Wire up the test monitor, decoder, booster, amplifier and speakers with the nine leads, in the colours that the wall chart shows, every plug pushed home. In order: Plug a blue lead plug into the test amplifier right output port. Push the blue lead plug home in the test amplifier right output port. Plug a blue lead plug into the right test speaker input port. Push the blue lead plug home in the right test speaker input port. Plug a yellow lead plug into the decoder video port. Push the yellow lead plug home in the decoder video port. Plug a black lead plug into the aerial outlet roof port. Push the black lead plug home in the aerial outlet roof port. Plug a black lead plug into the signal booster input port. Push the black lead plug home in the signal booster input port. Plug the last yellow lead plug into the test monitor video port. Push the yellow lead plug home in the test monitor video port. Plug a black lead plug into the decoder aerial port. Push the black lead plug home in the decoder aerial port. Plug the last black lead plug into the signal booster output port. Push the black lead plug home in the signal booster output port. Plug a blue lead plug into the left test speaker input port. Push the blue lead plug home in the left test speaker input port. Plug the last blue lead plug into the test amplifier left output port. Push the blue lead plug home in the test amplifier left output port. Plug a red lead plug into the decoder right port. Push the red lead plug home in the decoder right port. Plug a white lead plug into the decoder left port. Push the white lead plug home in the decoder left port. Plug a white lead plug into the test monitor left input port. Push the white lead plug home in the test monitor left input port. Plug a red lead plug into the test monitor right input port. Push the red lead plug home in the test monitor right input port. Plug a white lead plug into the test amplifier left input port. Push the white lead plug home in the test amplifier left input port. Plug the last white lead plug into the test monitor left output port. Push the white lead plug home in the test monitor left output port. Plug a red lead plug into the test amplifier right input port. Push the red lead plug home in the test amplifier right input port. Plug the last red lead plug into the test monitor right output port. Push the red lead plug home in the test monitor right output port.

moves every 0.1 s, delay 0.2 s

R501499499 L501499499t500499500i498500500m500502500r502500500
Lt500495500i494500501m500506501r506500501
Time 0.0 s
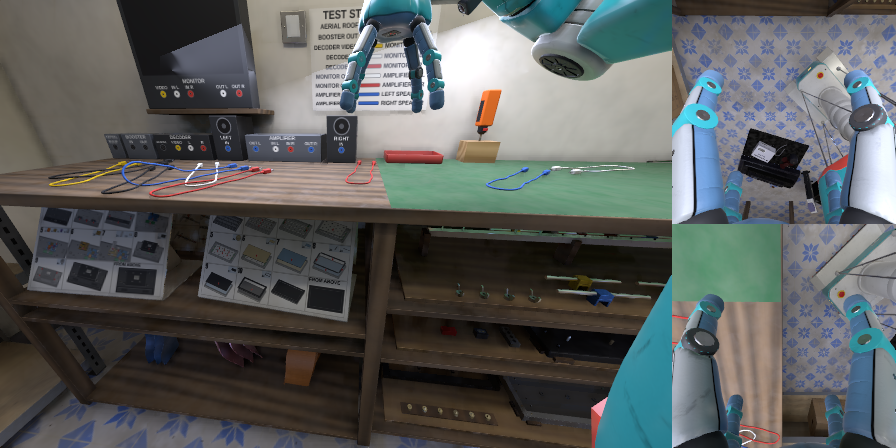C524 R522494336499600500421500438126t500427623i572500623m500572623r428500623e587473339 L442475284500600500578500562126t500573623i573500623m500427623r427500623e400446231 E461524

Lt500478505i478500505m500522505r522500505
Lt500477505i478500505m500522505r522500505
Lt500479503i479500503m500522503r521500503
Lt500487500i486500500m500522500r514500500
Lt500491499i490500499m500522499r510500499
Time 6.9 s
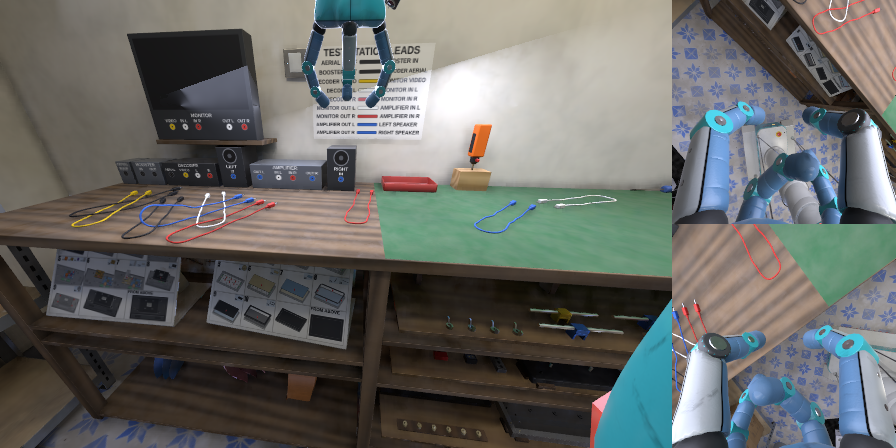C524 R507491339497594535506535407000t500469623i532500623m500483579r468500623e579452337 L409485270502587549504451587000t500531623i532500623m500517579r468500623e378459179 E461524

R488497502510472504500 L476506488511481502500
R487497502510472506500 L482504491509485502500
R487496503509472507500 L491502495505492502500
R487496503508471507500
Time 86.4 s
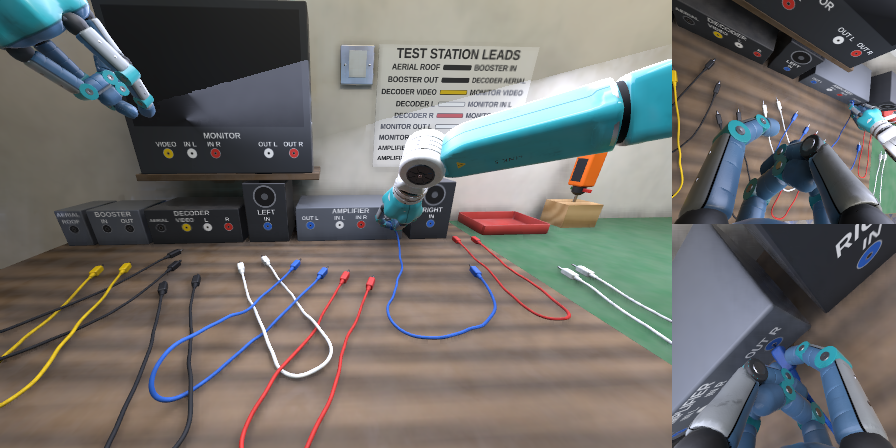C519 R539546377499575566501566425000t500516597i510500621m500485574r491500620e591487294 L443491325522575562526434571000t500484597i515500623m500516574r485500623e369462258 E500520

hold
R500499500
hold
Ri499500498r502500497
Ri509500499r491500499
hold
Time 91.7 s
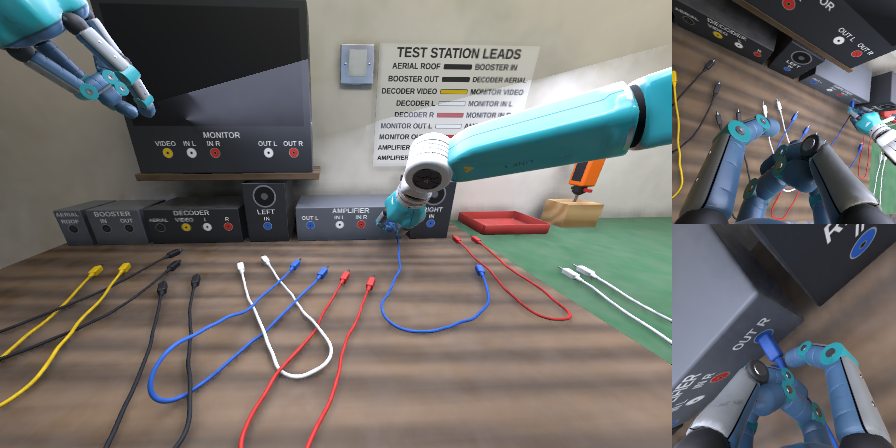C520 R540548374497576564504565424000t500516597i514500618m500485574r486500618e593488293 L443491325522575562526434571000t500484597i515500623m500516573r485500623e369462258 E500520

Ri496500502r504500502
Ri497500502r503500502
R500498499i499500502r502500502
hold
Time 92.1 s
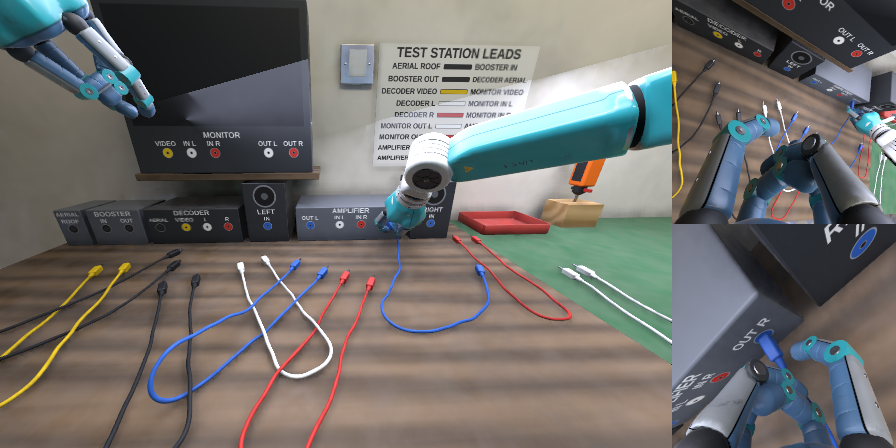C520 R540548374497576564504565424000t500516598i515500621m500485574r484500621e593488293 L443491325522575562526434571000t500484597i515500623m500516573r485500623e369462258 E500520

hold
hold
R502486486500502500500e510488499
R505475471500504500500
R515477463500507500500
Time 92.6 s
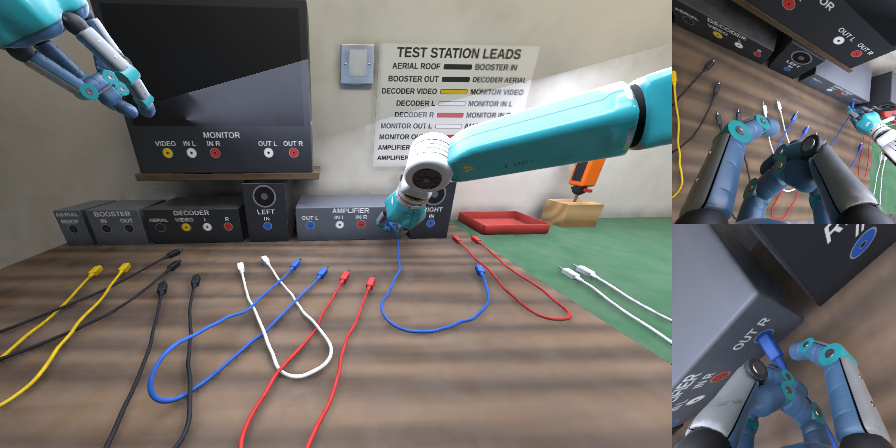C520 R540548374498577564503564424000t500516598i516500623m500484574r485500623e595486292 L443491325522575562526434571000t500484597i515500623m500516573r485500623e369462258 E500520

R525488460500511500500
R531496461500513500500
R534501462499513500500
R536503462499513500500e528498485
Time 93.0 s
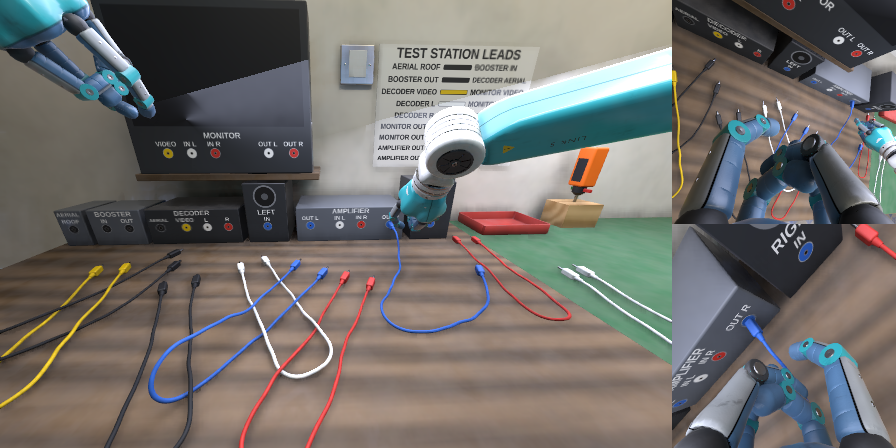C520 R547540358505576565494565424000t500516598i515500623m500484574r485500623e607481288 L443491325523575562526434571000t500484598i515500623m500516573r485500623e369463258 E500520

R535505463500513500500e526497485
R532510467500512500500e521504486
R528514471500510500500e517508487
R521513478500507500500
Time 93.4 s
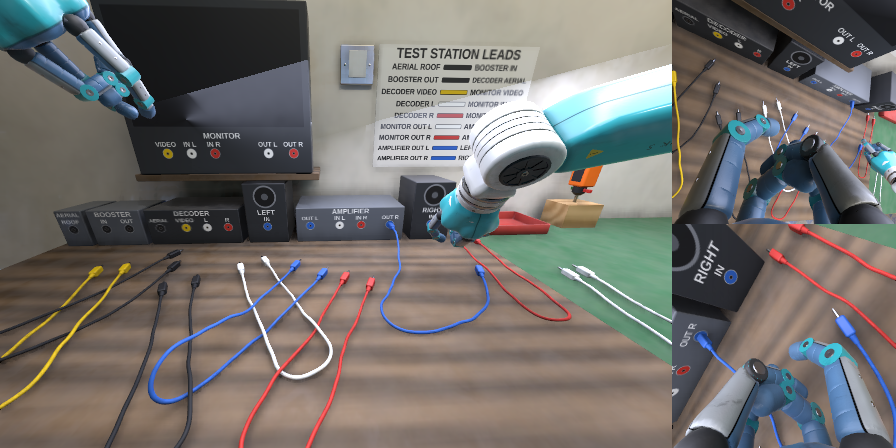C520 R562543342517576563479565427000t500516598i515500623m500484573r485500623e619481282 L443491325523575562526434571000t500484597i515500623m500516574r485500623e369463258 E500520

R515511484499504500500
R507507491
hold
R500499499
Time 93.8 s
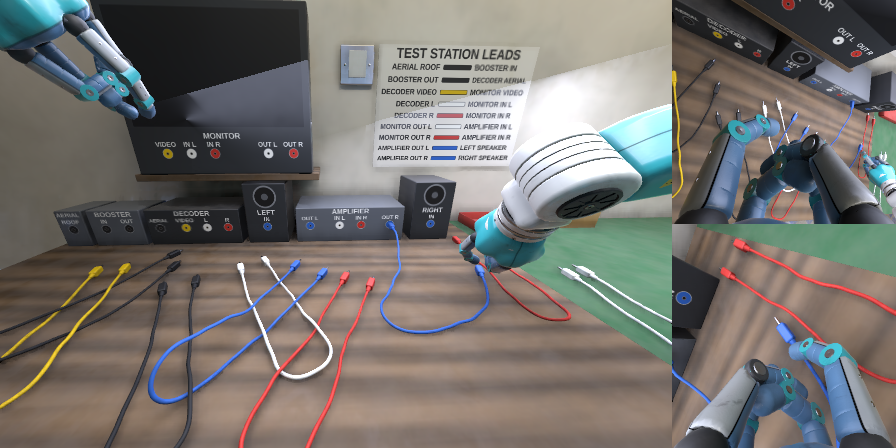C520 R571549334523577560473564428000t500516597i515500623m500484574r485500623e623484278 L443491325522575562526434571000t500484597i515500623m500516573r485500623e369463258 E500520

hold
R501499501
R503503511500499500500
R506508520
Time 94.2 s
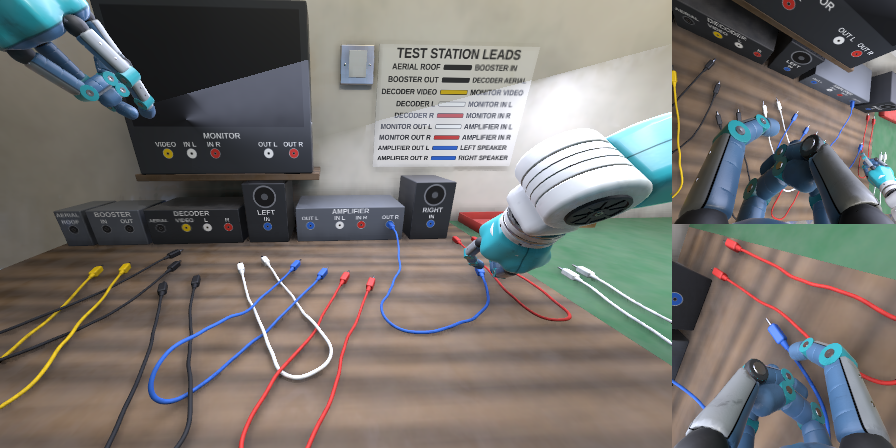C520 R571549334523577560473564428000t500516598i515500623m500484574r485500623e623484278 L443491325522575562526434571000t500484597i515500623m500516574r485500623e369463258 E500520

R507511518501499500500
R505511511
R502509504
R500506500
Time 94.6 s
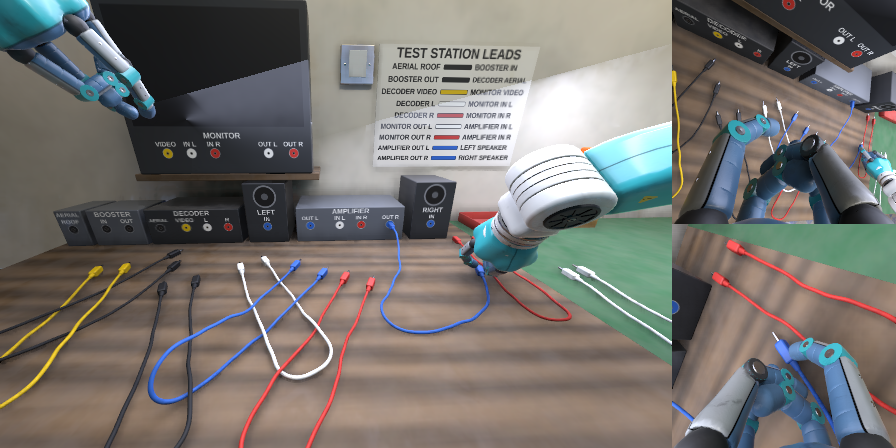C520 R574554341522576561474565428000t500516597i515500623m500484574r485500623e622486278 L443491325522575562526434571000t500484597i515500623m500516573r485500623e369463258 E500520

R500503499
hold
hold
hold
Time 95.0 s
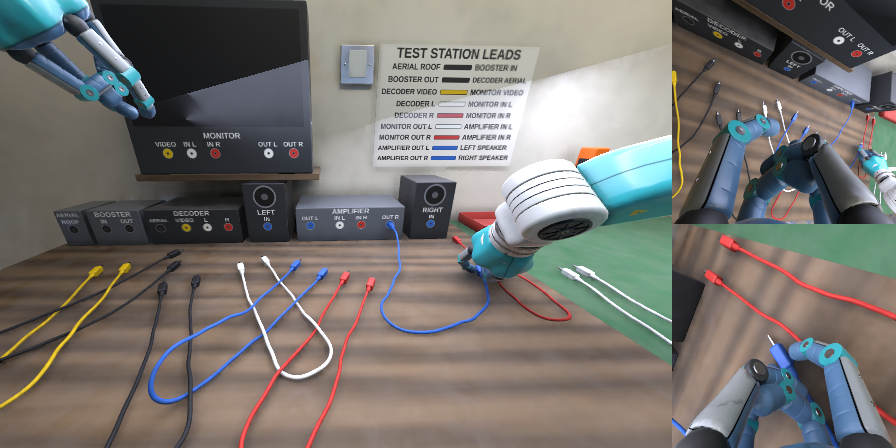C520 R574556341522576561474565428000t500516598i515500623m500484574r485500623e622488278 L443491325522575562526434571000t500484597i515500623m500516573r485500623e369463258 E500520

Ri491500500r510500499
Ri484500493r516500492
Ri483500492r517500491
Ri482500489r518500489
Ri482500489r518500489
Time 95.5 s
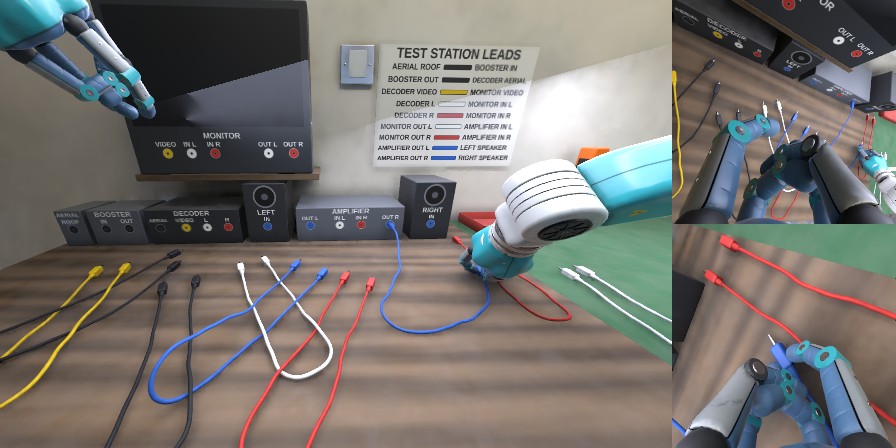C520 R574556341522576561474565428000t500516598i511500623m500484573r490500622e622488278 L443491325522575562526434571000t500484597i515500623m500516573r485500623e369463258 E500520

hold
hold
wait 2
R499487502500498500500
R497477506500495500500
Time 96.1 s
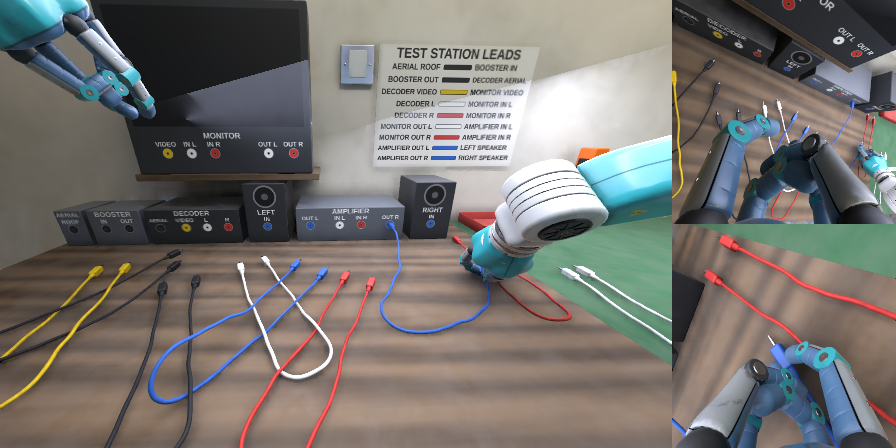C520 R574556341522576561474565428000t500516598i511500623m500484574r491500622e622488278 L443491325522575562526434571000t500484597i515500623m500516573r485500623e369463258 E500520

R494478520500491500500e498484504
R491486535500486500500e493488507
R489491543500484500500e489493509
R490494544500484500500e485497511
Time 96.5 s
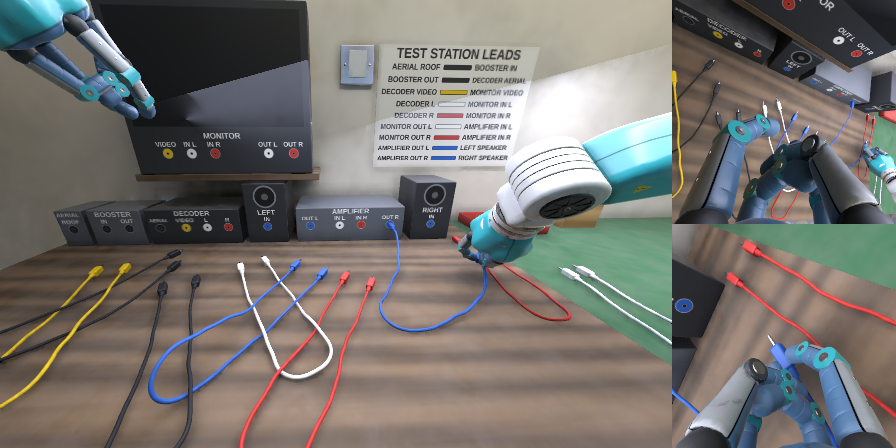C519 R572549348516576563481565426000t500516598i511500623m500484573r491500622e621482280 L443491325522575562526434571000t500484597i515500623m500516573r485500623e369463258 E500520

R491496538500485500500
R493496532501488500500
R495497523
R496497517501498500500
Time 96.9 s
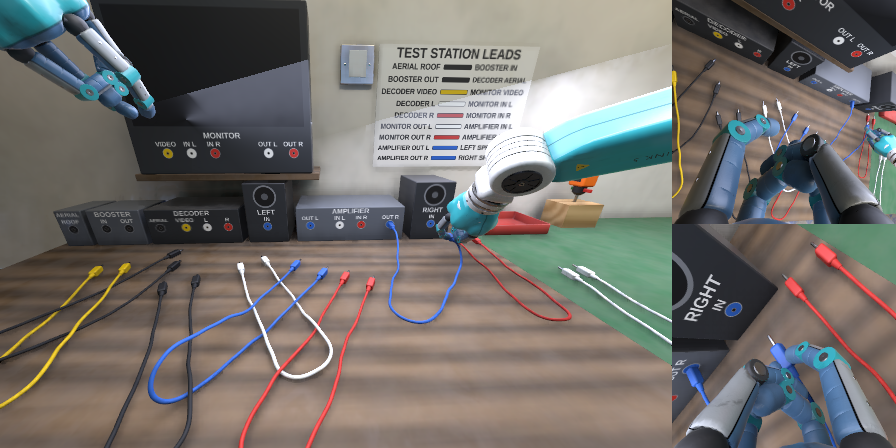C520 R567547365501577564498564423000t500516597i511500623m500484574r491500622e615482284 L443491325522575562526434571000t500484598i515500623m500516573r485500623e369463258 E500520

R497497509
hold
hold
hold
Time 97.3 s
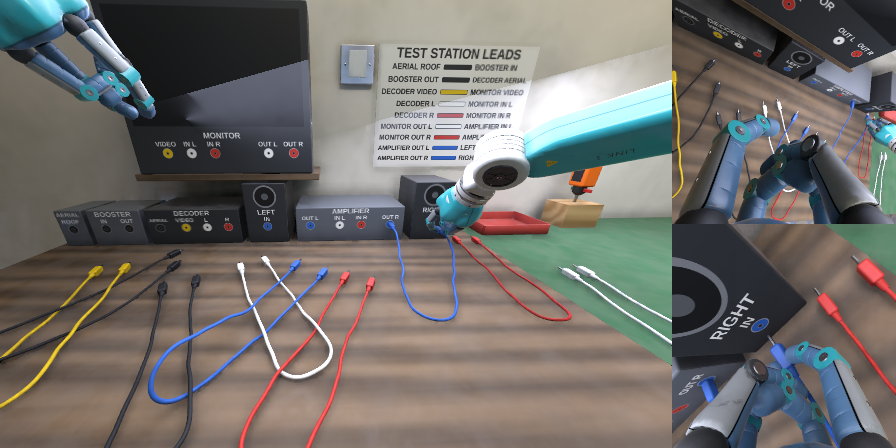C520 R566547372499576565501565424000t500516598i511500623m500484573r491500622e612482286 L443491325522575562526434571000t500484597i515500623m500516573r485500623e369463258 E500520

R500499501
R500499503
R500498504
R499498504
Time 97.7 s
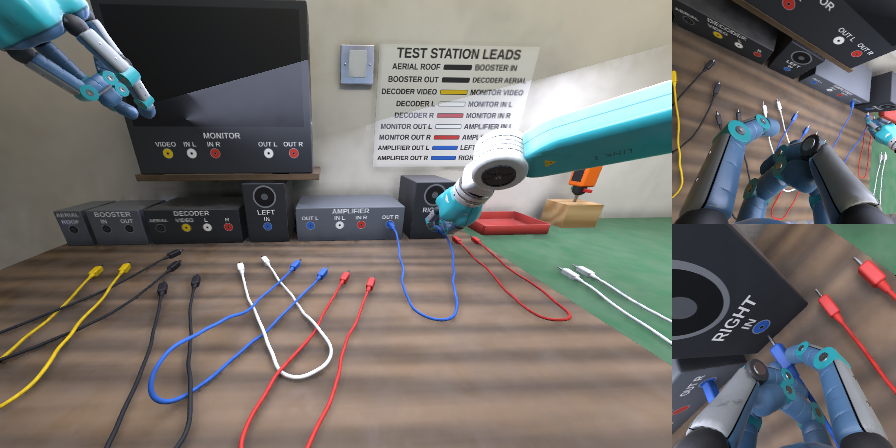C520 R566547372499576565501565424000t500516597i511500623m500484574r491500622e612483286 L443491325522575562526434571000t500484597i515500623m500516573r485500623e369463258 E500520

R499498505
R500498505
R500498505
R500499504
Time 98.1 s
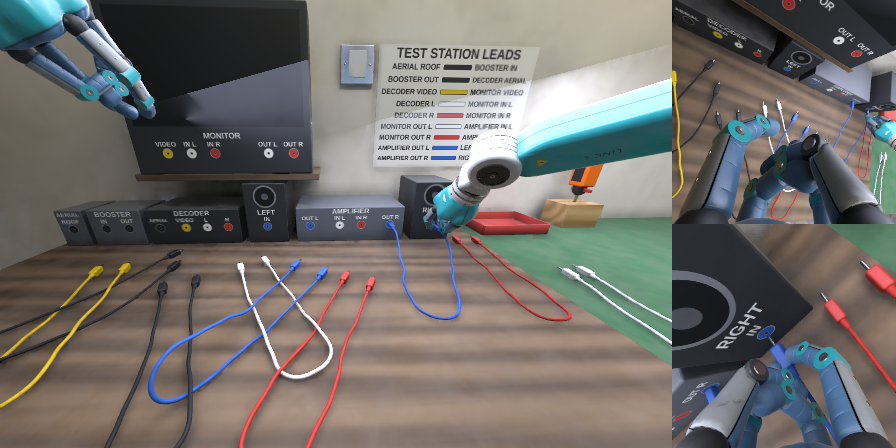C520 R566546375499576565501565424000t500516598i511500623m500484574r491500622e610483287 L443491325522575562526434571000t500484597i515500623m500516573r485500623e369463258 E500520

R500499504
R500498505
R500498507
R500499508
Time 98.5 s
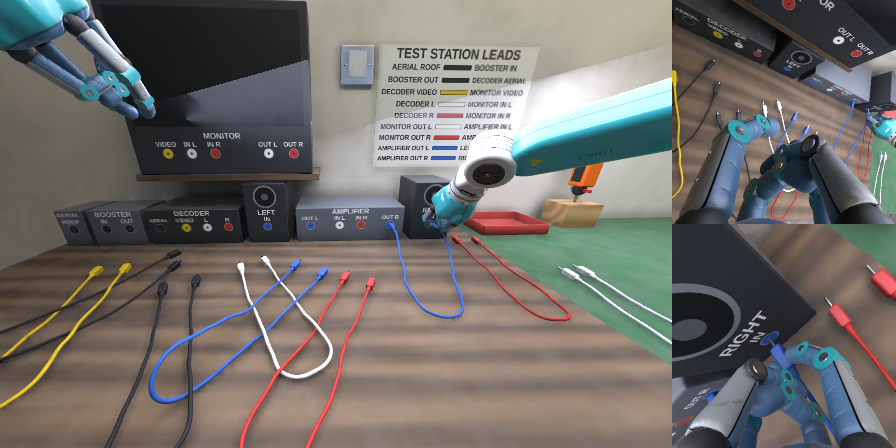C519 R565547377499576565501565424000t500516598i511500622m500484573r491500622e608483288 L443491325522575562526434571000t500484597i515500623m500516573r485500623e369463258 E500520

R500499505
hold
R500499501
R501499499
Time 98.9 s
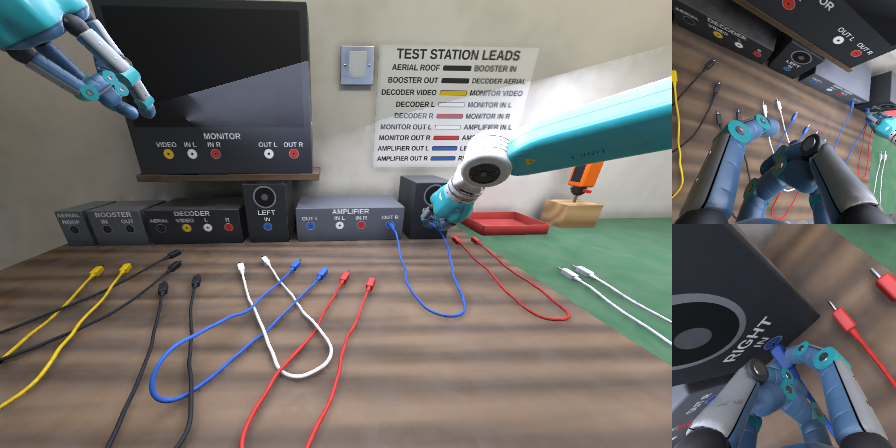C519 R565547378499576565501565424000t500516597i511500622m500484574r491500622e607484288 L443491325522575562526434571000t500484598i515500623m500516573r485500623e369463258 E500520

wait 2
R500499500
hold
Ri498500498r502500497
Ri509500499r491500499
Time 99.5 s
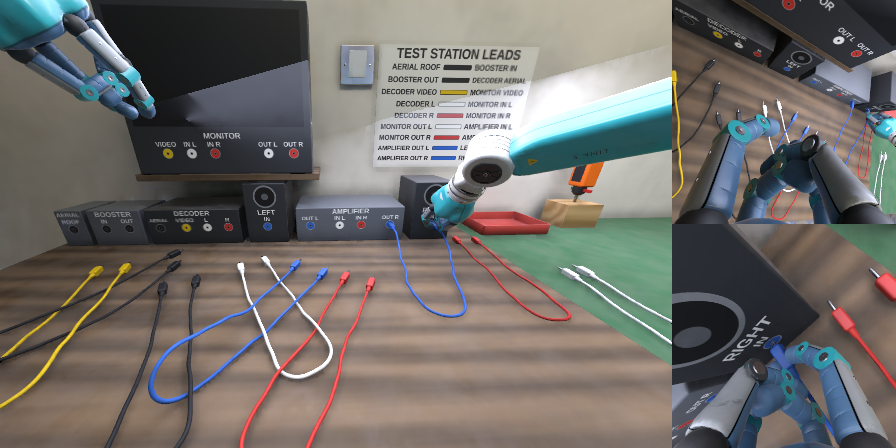C520 R565546377499576565501565424000t500516598i511500622m500484573r491500622e608483288 L443491325522575562526434571000t500484597i515500623m500516573r485500623e369463258 E500520

hold
Ri509500499r491500499
Ri502500501r496500501
Ri498500501r501500502
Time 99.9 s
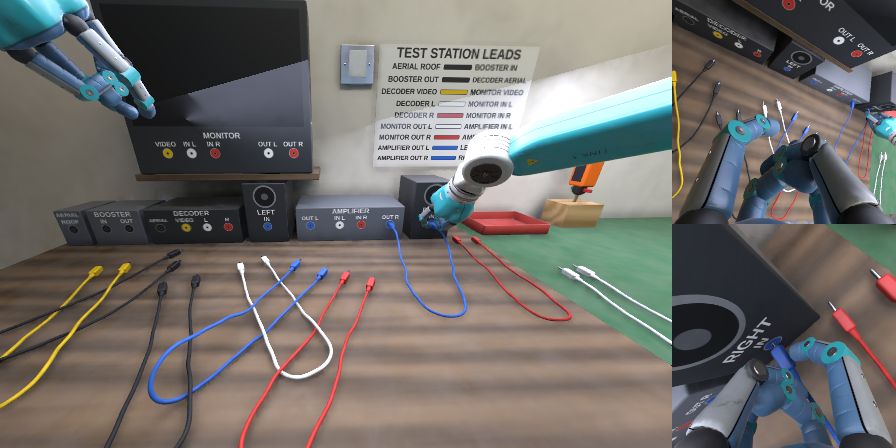C520 R565547378499576565501565424000t500516597i518500621m500484574r483500620e608483288 L443491325522575562526434571000t500484598i515500623m500516573r485500623e369463258 E500520

Ri496500501r503500502
Ri496500501
Rr502500501
hold
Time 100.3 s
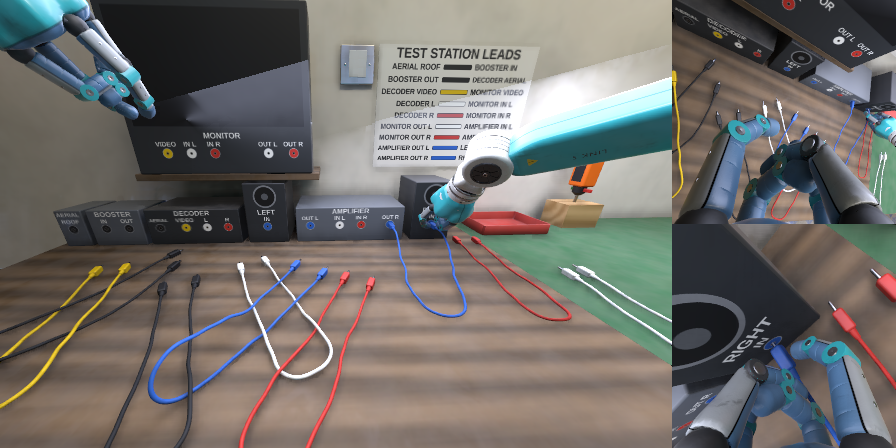C520 R565547377499576565501565424000t500516598i516500623m500484573r484500622e608483288 L443491325522575562526434571000t500484597i515500623m500516573r485500623e369463258 E500520

hold
hold
R501499494500499500500
R502499489500498500500
R503500488500498500500
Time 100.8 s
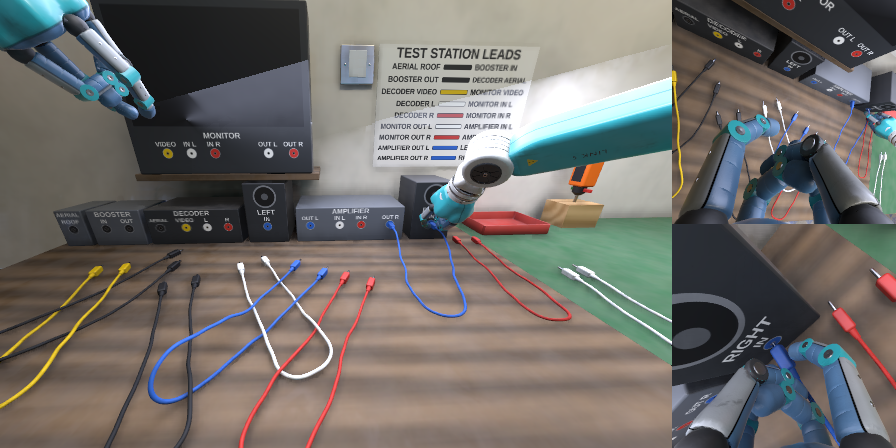C520 R565547377499576565502565424000t500516597i515500623m500484574r485500623e609483287 L443491325522575562526434571000t500484597i515500623m500516573r485500623e369463258 E500520

R501501491500498500500
hold
R500499498
hold
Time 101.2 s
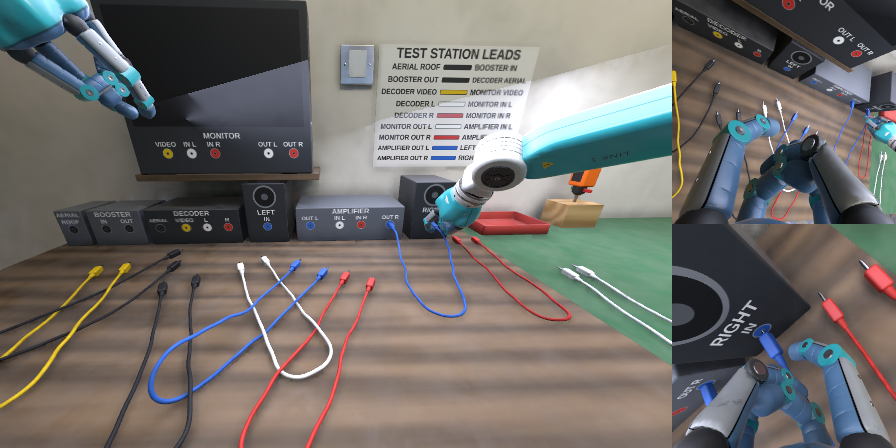C520 R566547373497576565504565424000t500516598i515500623m500484573r485500623e612483286 L443491325522575562526434571000t500484597i515500623m500516573r485500623e369463258 E500520

hold
Ri490500499r509500500
Ri482500490r518500490
Ri482500489r518500489
Ri484500489r517500489
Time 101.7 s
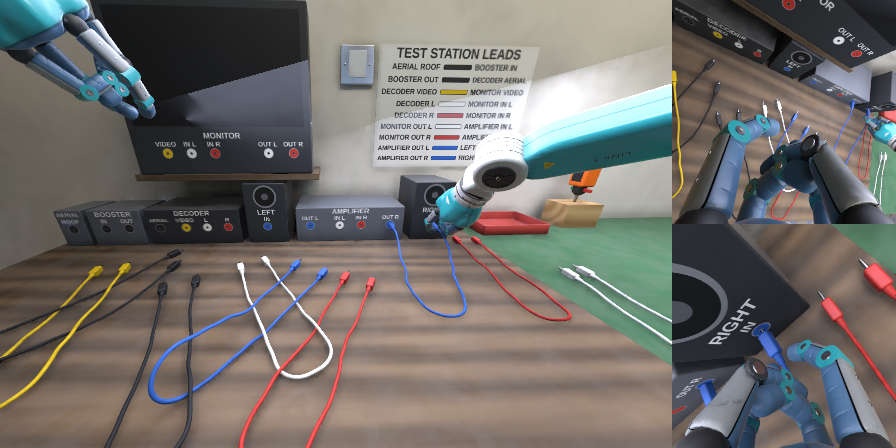C520 R566547373497576565504565424000t500516597i507500621m500484573r491500622e612483286 L443491325522575562526434571000t500484597i515500623m500516573r485500623e369463258 E500520

Ri483500488r517500488
hold
hold
Ri483500488
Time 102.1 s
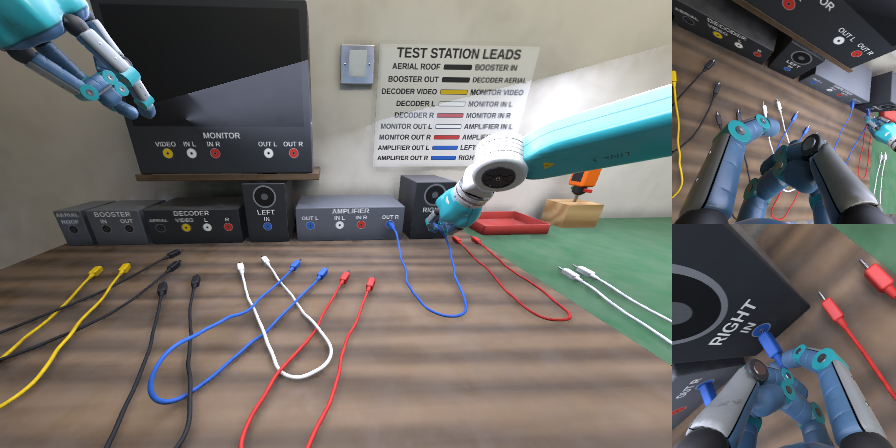C520 R566548373497576565504565424000t500516597i507500620m500484574r492500621e612483286 L443491325522575562526434571000t500484597i515500623m500516573r485500623e369463258 E500520

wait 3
R500500501
R500501504e495498503
R500499506e494499504
R500497508e494499503
R500496510e493501504
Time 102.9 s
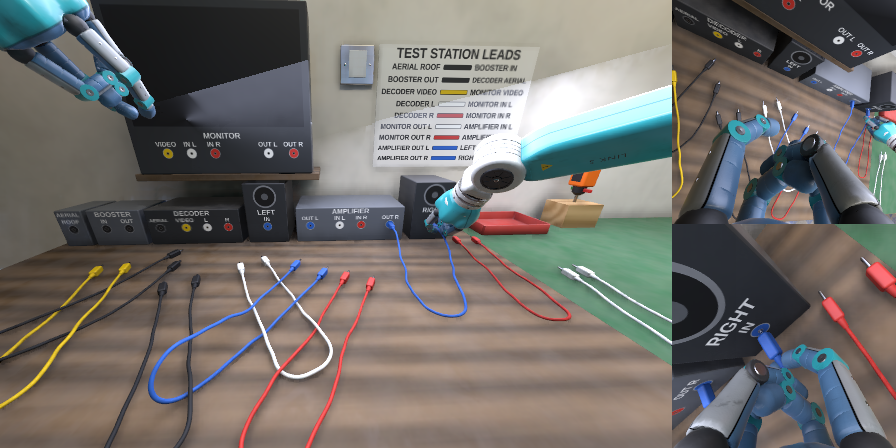C519 R566548374497577564504564424000t500516597i506500619m500485574r492500620e610483287 L443491324522575562526434571000t500484597i515500623m500516573r485500623e369463258 E500520

R500496512
R500497514
R500496514
hold
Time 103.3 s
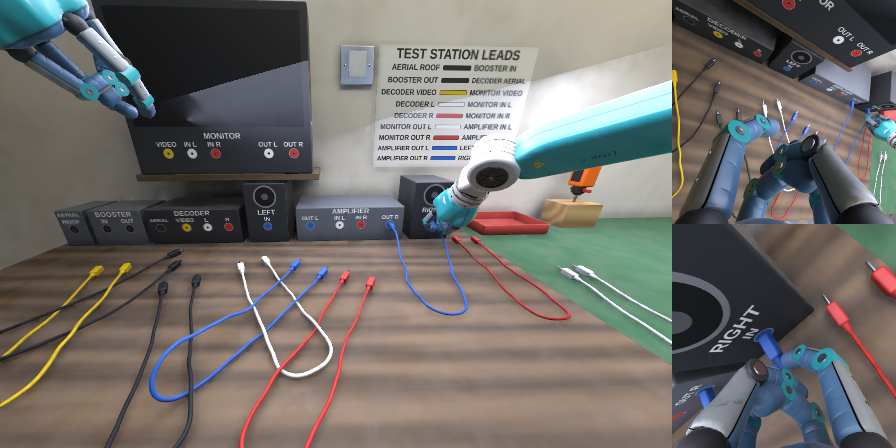C519 R566548376497577564504564423000t500516598i506500619m500484573r492500619e609483288 L443490324522575562526434571000t500484597i515500623m500516573r485500623e369463259 E500520

R500496513
R501497507
R501498501
R501498500
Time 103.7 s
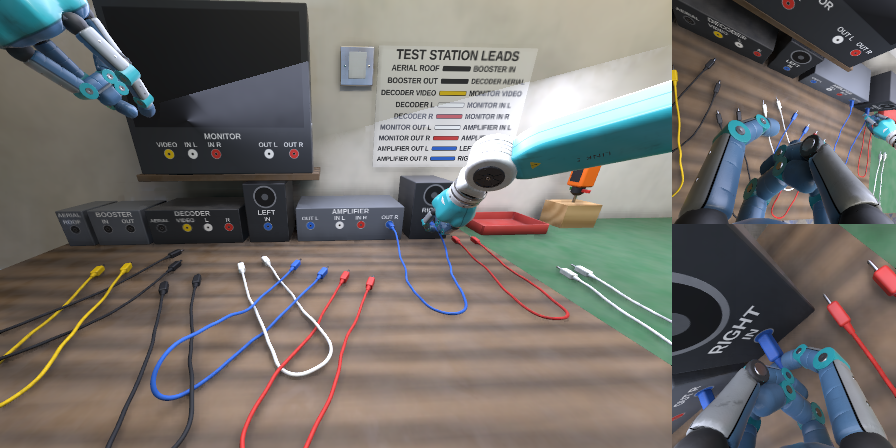C519 R566548376497577564504564423000t500516597i506500618m500485574r492500619e609483288 L443490324522575562526434570000t500484597i515500623m500516573r485500623e369463259 E500520

hold
R500498501
R500499501
Ri499500498r503500496
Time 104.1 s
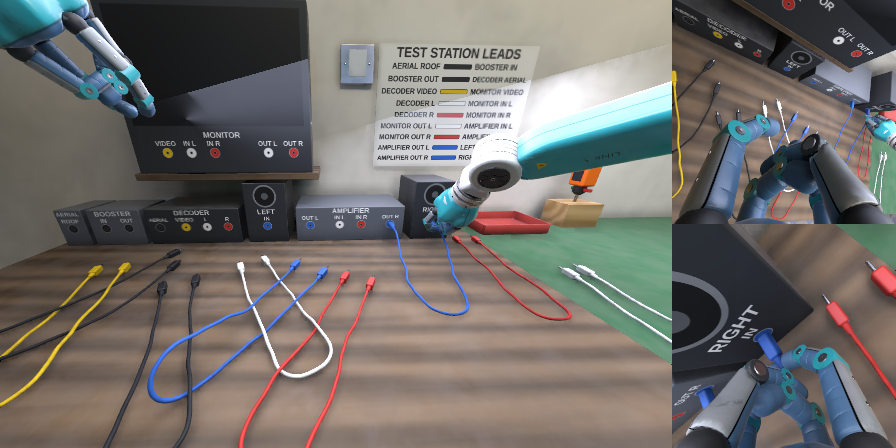C519 R566548375497576565504565424000t500516598i506500619m500484573r492500620e610483287 L443490325522575562526434571000t500484597i515500623m500516573r485500623e369462258 E500520

Ri509500500r491500500
hold
Ri509500499r491500499
Ri507500502r495500501
Ri502500504r500500503
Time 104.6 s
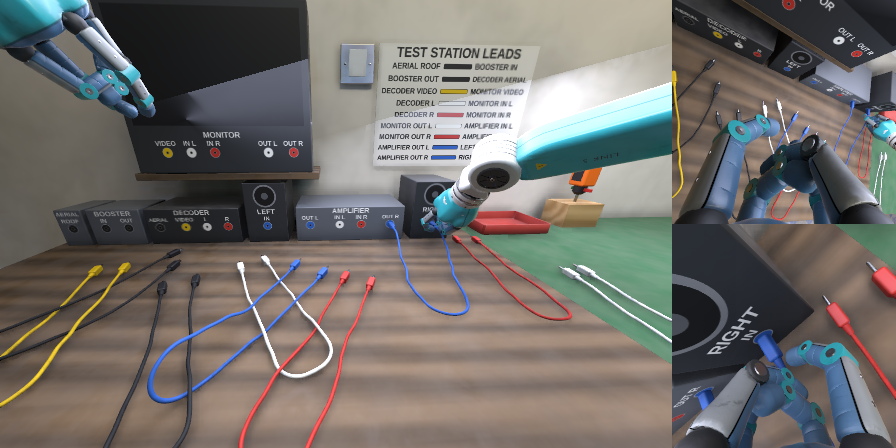C520 R566548375497576565504565424000t500516597i514500618m500485574r484500619e610483287 L443491325522575562526434571000t500484597i515500623m500516573r485500623e369462258 E500520

Ri498500503r504500503
Ri498500503r503500503
hold
hold
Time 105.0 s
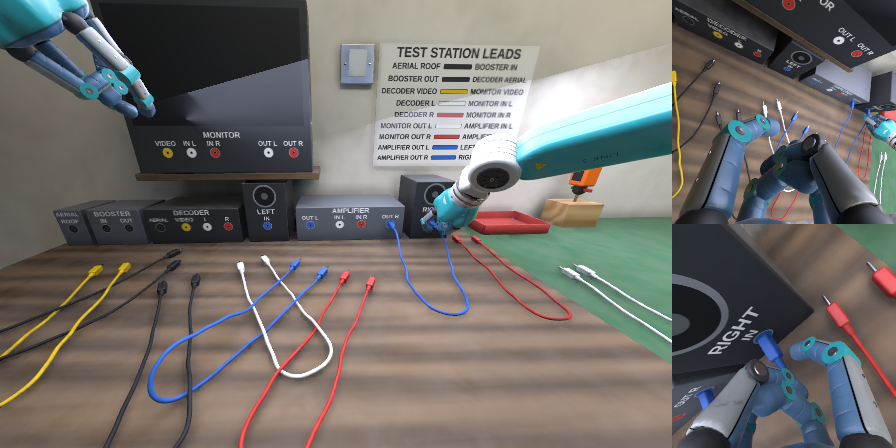C520 R566548375497576565504565424000t500516597i516500622m500485574r484500622e610483287 L443491325522575562526434571000t500484597i515500623m500516573r485500623e369462258 E500520

hold
R500485486500497500500 L492514501500499500500
R497472473500493500500 L483529504500496500500
R487466469500491500500 L479537504500491500500
R474469472500491500500 L478538504500486500500
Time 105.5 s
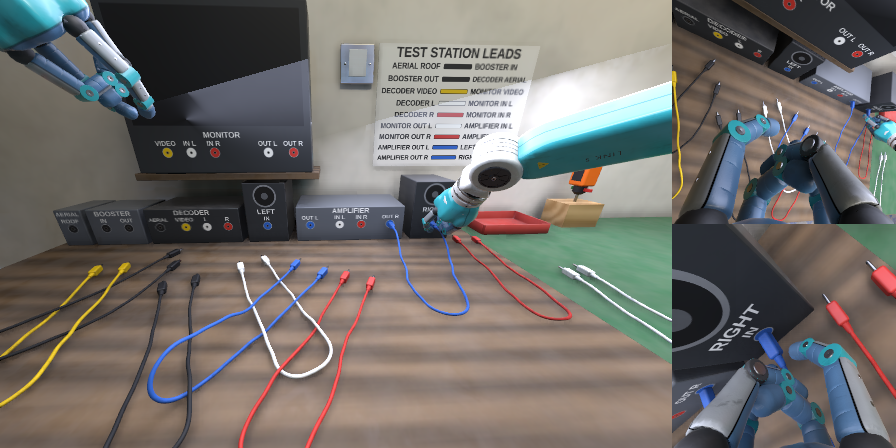C520 R566544372495576565506565424000t500516598i515500623m500484573r485500623e615479284 L441495325522576562525434571000t500484597i515500623m500516573r485500623e367465256 E500520

R466472476500491500500e501482499 L479539505500483500500
R462474478500491500500e494483503 L478540506500483500500
R461475479500491501500e491485506 L478539505500483500500
R460476478500491501500 L478539505500482500500
